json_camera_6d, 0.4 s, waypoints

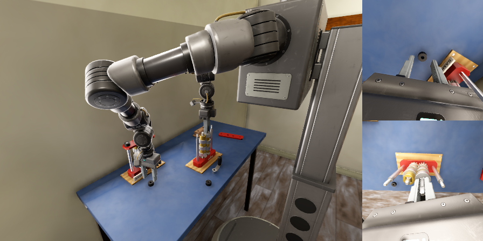R 134 47 874, 5 93 36, 43 -35 83, 12. L -142 256 754, 5 93 36, -90 -12 41, 44. Base. Camera 553, -5 -93 -37
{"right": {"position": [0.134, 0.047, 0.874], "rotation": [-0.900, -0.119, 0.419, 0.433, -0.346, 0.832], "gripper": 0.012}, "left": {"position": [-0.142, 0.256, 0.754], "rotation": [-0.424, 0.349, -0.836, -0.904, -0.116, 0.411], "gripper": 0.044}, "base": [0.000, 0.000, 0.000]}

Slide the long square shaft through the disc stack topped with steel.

{"right": {"position": [0.134, 0.047, 0.874], "rotation": [-0.900, -0.120, 0.419, 0.433, -0.345, 0.833], "gripper": 0.024}, "left": {"position": [-0.142, 0.256, 0.754], "rotation": [-0.425, 0.349, -0.836, -0.904, -0.116, 0.411], "gripper": 0.044}, "base": [0.000, 0.000, 0.000]}
